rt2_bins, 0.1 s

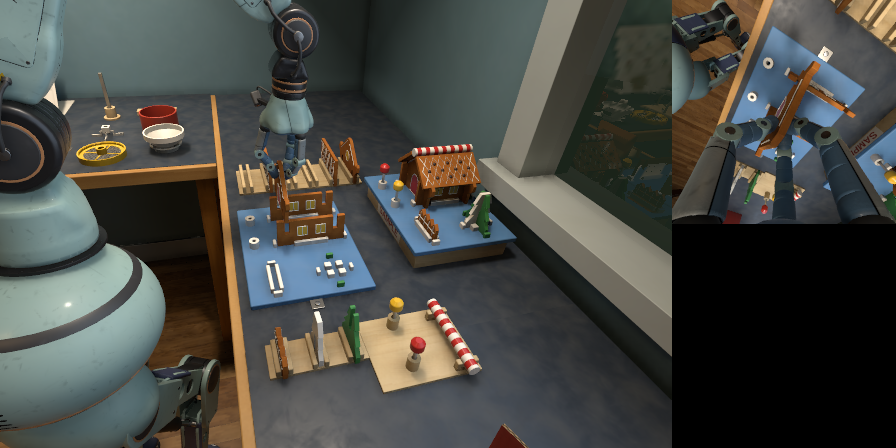R 181 -321 157, -3 8 -100, 38 -92 -8, 3, tips 0 -15 146, 5 4 146, -6 4 146. Base. Camera -493 -479 532, 81 6 -58, 11 -99 5

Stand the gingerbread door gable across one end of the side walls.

0 128 127 126 128 128 128 255 128 128 128 128 128 128 128 128 128 128 128 128
